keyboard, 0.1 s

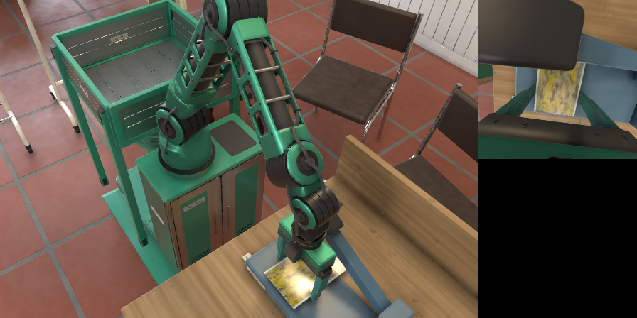R 143 905 461, 0 100 0, 58 0 -82, 109. Camera 953, 0 74 68, 100 0 0

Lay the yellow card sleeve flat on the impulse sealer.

> f2 x6
